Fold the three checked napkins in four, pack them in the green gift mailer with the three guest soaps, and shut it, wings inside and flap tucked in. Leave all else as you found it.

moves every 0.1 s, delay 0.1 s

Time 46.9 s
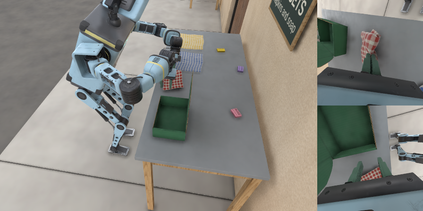C546 R515714497500600500401500517044e473663432 L528727551490579440513561578003e506697654

L503512516498500500500
L502511516497500500500
L502510515
L503510515499500500500
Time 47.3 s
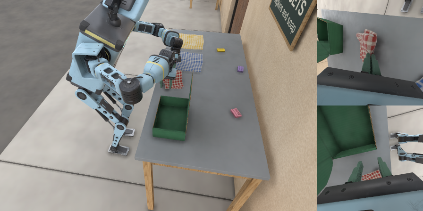C546 R515714497500600500401500517044e473663432 L529732558490577437513564576003e501699661

L503510514499500501500
L502509514
L502509514499500500500e493498511
L502508515
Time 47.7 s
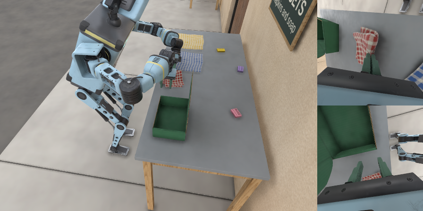C546 R515714497500600500401500517044e473663432 L531736564489576436512565575003e497700665

L502507514499500500500
L502508514
L502508513
L503506512499500500500
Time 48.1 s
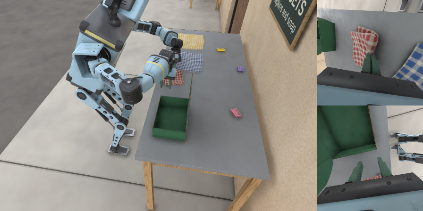C546 R515714497500600500401500517044e473663432 L531740570489575435512566574003e494700670

L502505510
L501504507
L501502504
hold
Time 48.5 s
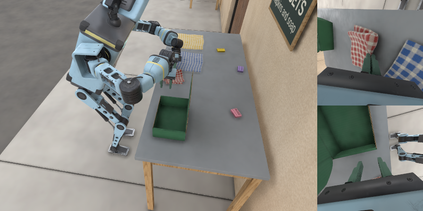C546 R515714497500600500401500517044e473663432 L532742574489575434512567574003e491700672

L500500501
hold
hold
L500500499500500500510
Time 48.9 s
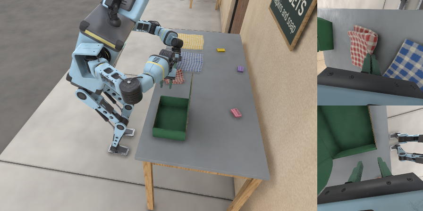C546 R515714497500600500401500517044e473663432 L532742575489575434512567574003e491700673

L500500499500500500507
hold
hold
L500499500499500500509
